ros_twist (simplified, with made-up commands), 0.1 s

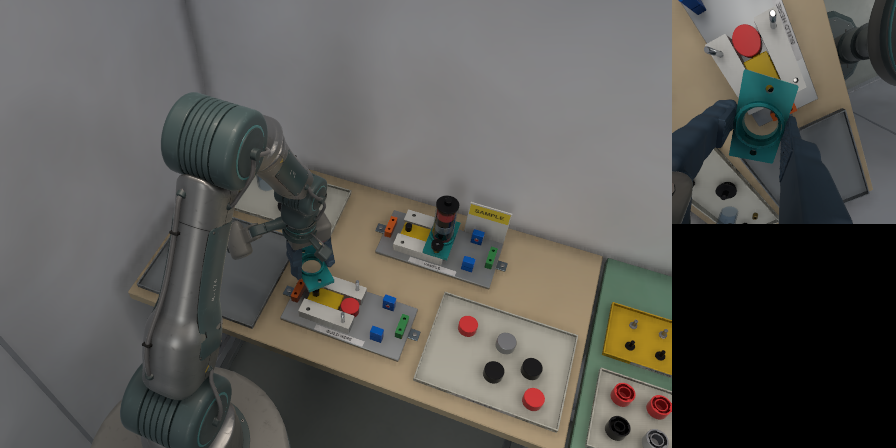R 438 82 101, -7 4 -100, -85 52 8, 57. Base. Camera -148 -421 1261, 50 35 -79, 55 -84 -2

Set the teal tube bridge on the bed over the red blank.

twist: {linear: {x: 0.024, y: -0.155, z: 0.011}, angular: {x: -0.02, y: 0.00, z: -1.50}}
gripper: {position: 0.047}
cmd_vel: {linear: {x: 0.000, y: 0.000}, angular: {z: 0.00}}
